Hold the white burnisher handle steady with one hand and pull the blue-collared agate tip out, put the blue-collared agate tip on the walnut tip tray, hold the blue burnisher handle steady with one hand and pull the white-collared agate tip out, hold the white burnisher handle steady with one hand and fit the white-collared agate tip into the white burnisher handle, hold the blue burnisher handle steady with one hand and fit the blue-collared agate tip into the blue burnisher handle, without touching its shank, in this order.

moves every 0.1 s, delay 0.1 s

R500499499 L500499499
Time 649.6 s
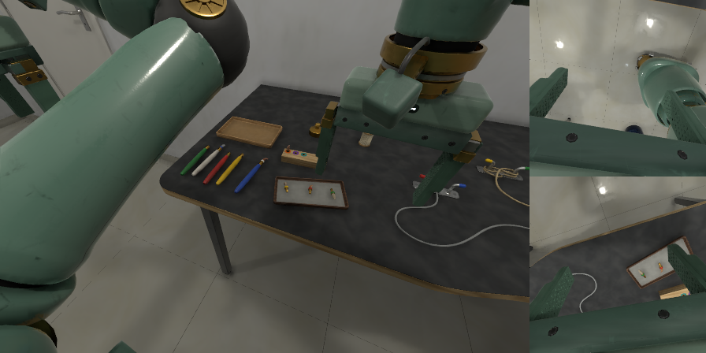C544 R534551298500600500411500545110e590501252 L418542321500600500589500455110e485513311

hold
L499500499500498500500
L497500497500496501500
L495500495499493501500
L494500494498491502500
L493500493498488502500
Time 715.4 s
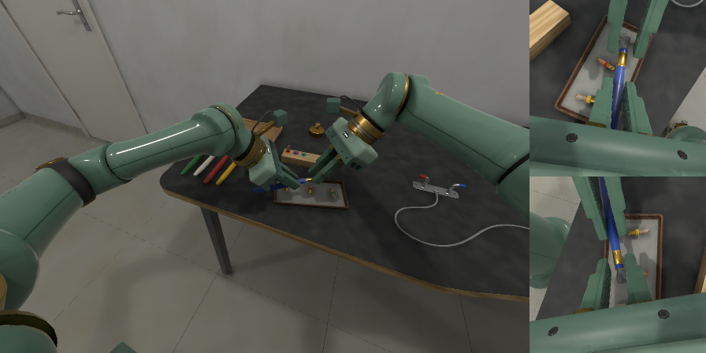C544 R528586336444582492486500599018e576540270 L519588334570571510514500401012e412569315

hold
hold
hold
R500499500500500500497
R500499500500500500496
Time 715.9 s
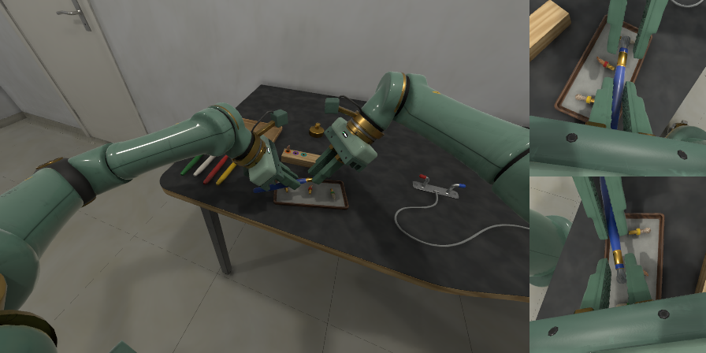C544 R528586336445583491485500599015e575540270 L519588334570571510514500401012e412569315

hold
R500500499500500500497
hold
R500499499500501500497
hold
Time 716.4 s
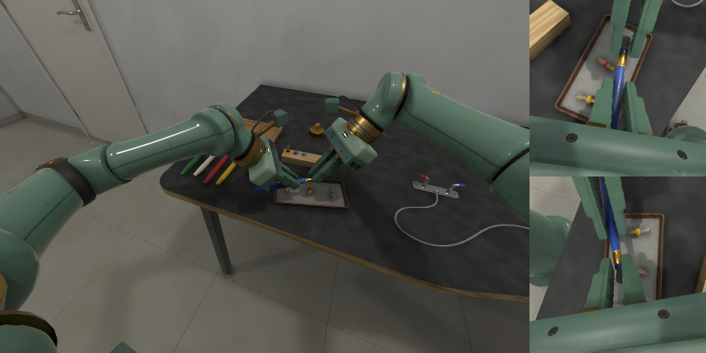C544 R528586336444583491485501599009e575540270 L519588334570570510514500401012e412569315

hold
hold
hold
R500499500500499500495
R499500500500499500495
R497500499500500501500
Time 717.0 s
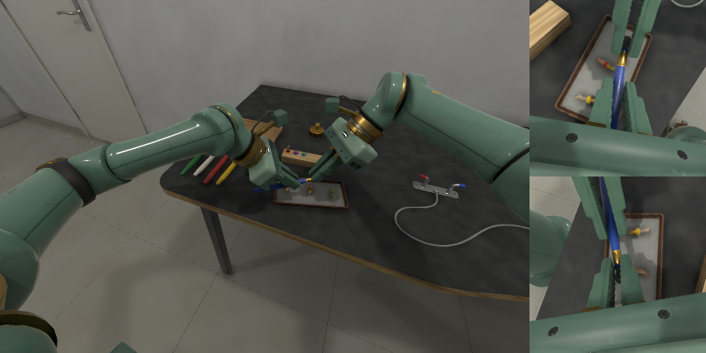C544 R528586336444583491485501599008e574540270 L519588334570570510514500401012e412569315

R495501498500501502500
R493501498500500502500
R492501498501499502500
R493501498504499503500
R494500497508498503500
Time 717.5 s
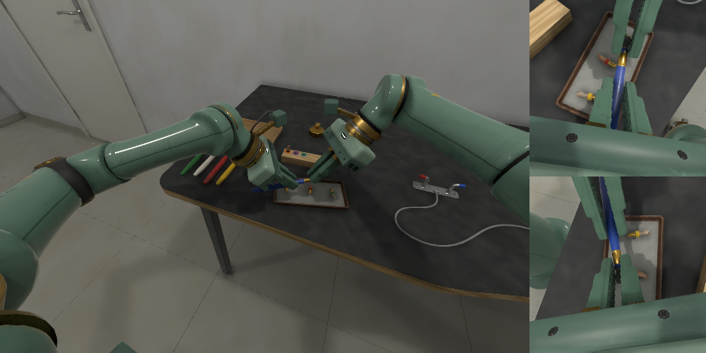C544 R527587336443582494485497599009e577541269 L518588334569571510514500401012e412569314

R495500497511497503500
R494500497511497503500
R494500497506498503500
R493500497
hold
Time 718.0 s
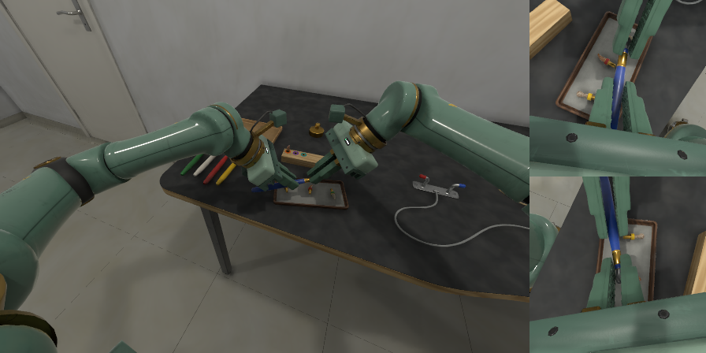C544 R527587336441581504483483597009e585543266 L518588334569571510514500401012e411568315

R494500498
R498499498500499500500
R501498499500499499500
R503498499500500499500
R503498499500500499500
hold
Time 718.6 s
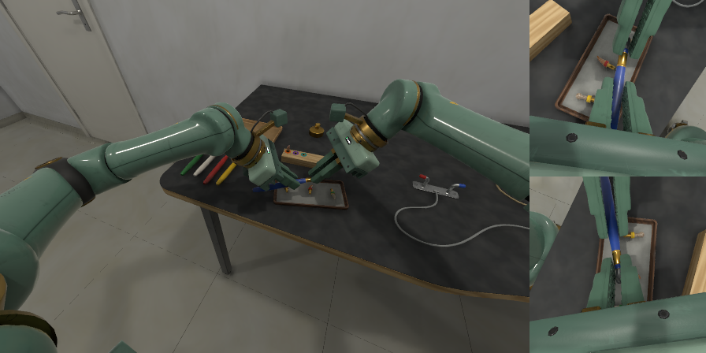C544 R528586336442582504483483597009e586542266 L519588334570570510514500401012e412569315

hold
R501499500
hold
R501499500500500500510
R501498499501500500508
hold
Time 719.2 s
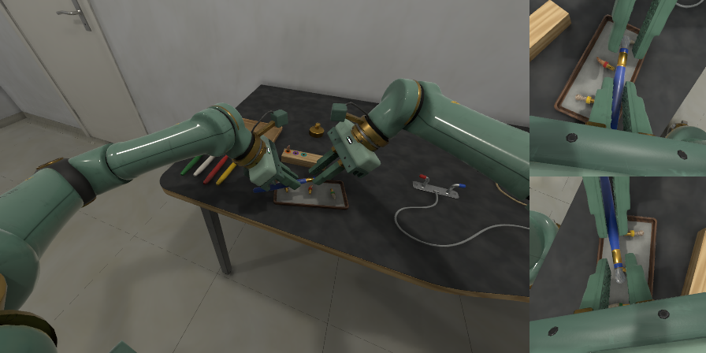C544 R529586336442582504482483597019e586542266 L519588334570570510514500401012e412569315

hold
R500499500
R503493499
R507487498499500500510 L499499500
R514482495498500499500 L497500502499497501500
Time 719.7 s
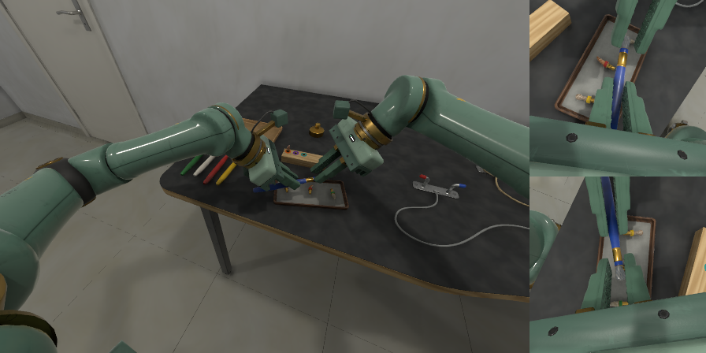C544 R530583336442582504482483597027e587540265 L519588334570570510514500401012e412569315

R521479493496501499516 L494501506499493501500
R527478491493501500500 L492501510499490502500
R529480489492501500512 L489502512498487503500
R526483490492501499500 L487503514498484503500
R523486491493501499505 L485503515498483503500
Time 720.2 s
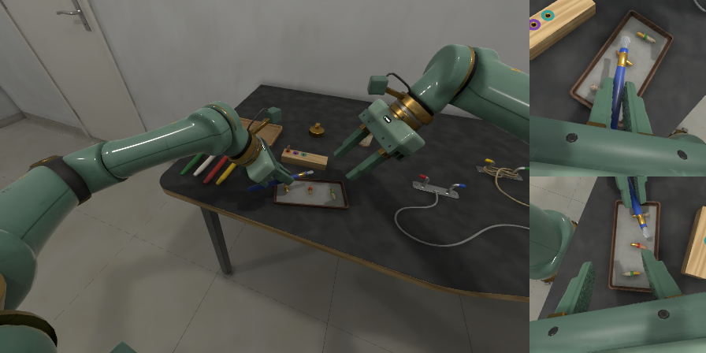C544 R544573331443582495484495599055e591532263 L514589340564574522535498406012e410567314

R516489494495500499500 L485502515498484503500
R511493496497500499500 L485502515498484503500
R505497497498500500500 L485503516498483504500
R502498498 L485503516498483504500
L485503515498483503500
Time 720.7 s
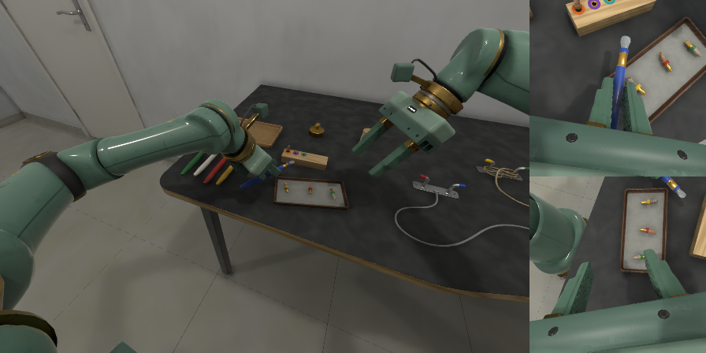C544 R550569329444582491485500599060e591530263 L506591349549579536562497422012e409565315

L485502514498483503500
L484502514498483503500
L484503514498484504500
L484505514498484504500
L486507513498484503500
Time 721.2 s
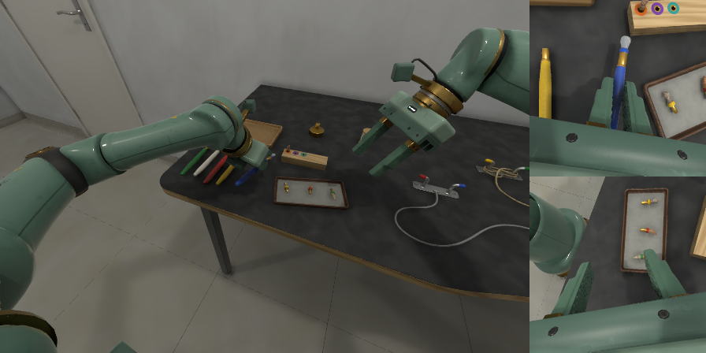C544 R550569329444582491485500599060e591530263 L497594357531583546584499445012e411564316

L491515509499489502500
L496520503
L498515500500499500500
L499507499
L500502499
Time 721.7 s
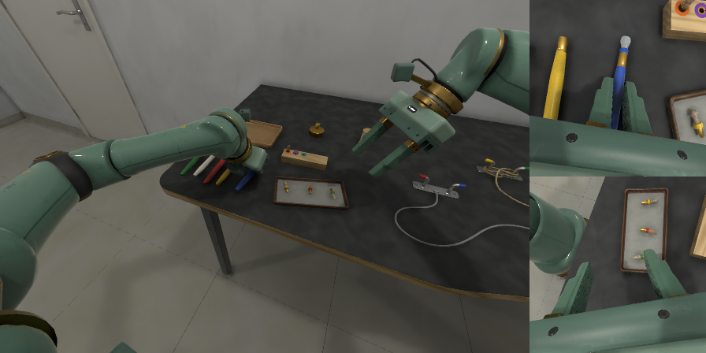C544 R550569329444582491485500599060e591530263 L495601359525584547589499454012e411566315

hold
hold
L500500499500500500510
L500500499500500500507
hold
hold
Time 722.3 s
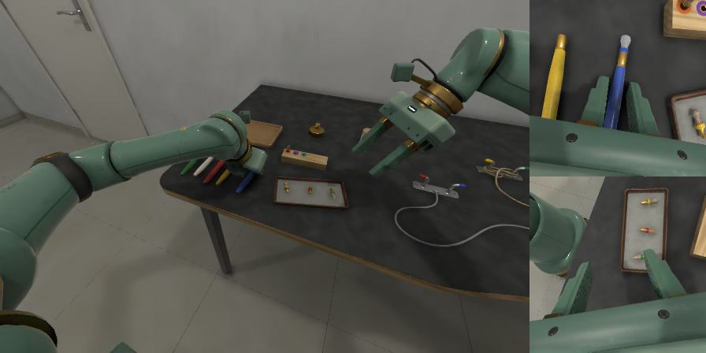C544 R550569329444582491485500599060e591530263 L495601359525584548589499454019e411567315

L500495500
L500487500
L498478499500500500505
L496471498
L491466497500500500518
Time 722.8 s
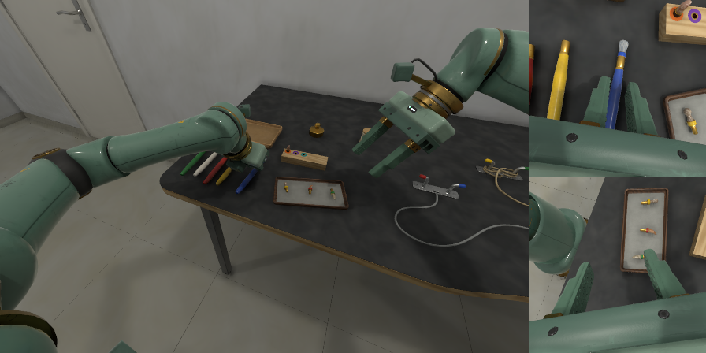C544 R550569329444582491485500599060e591530263 L494595359525584548589500454024e411563317

L486464495
L483466494500500500513
L484470494
L487477496499500501505
L491484497
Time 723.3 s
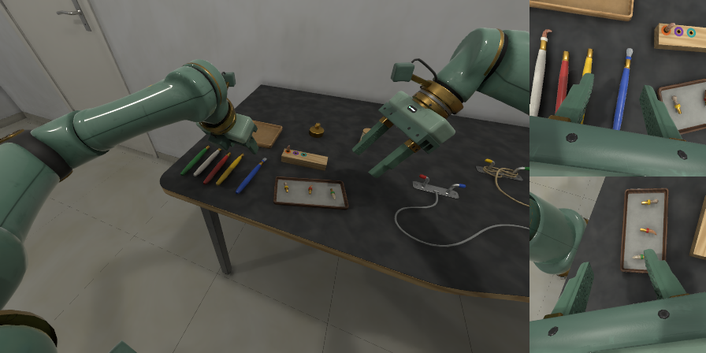C544 R550569329444582491485500599060e591530263 L487577357525584548589500454060e405553316

L495490498
L497495499
hold
hold
hold
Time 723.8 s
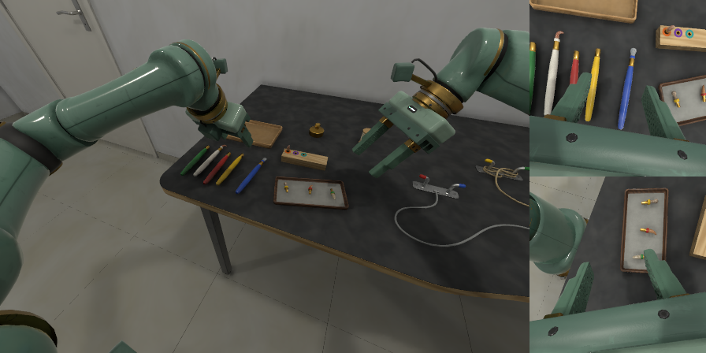C544 R550569329444582491485500599060e591530263 L484574356525585547589500454060e404552316

hold
hold
hold
hold
hold
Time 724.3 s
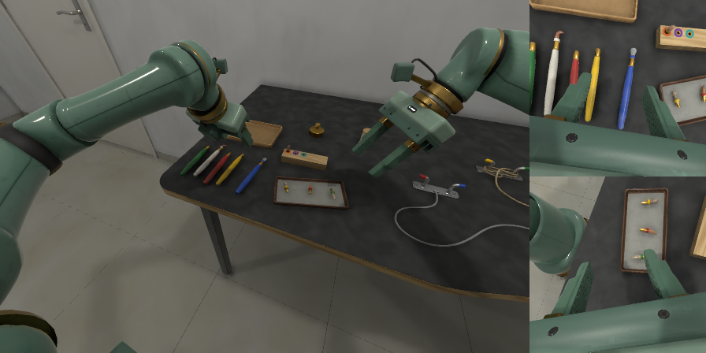C544 R550569329444582491485500599060e591530263 L485574356525585547589500454060e404552316

hold
hold
hold
hold
hold
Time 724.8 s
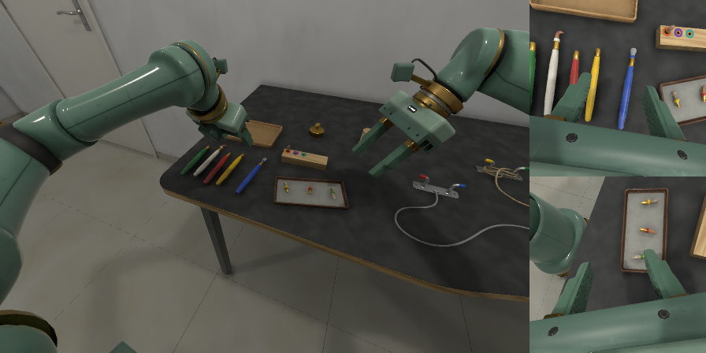C544 R550569329444582491485500599060e591530263 L485574356525585547589500454060e404552316

done
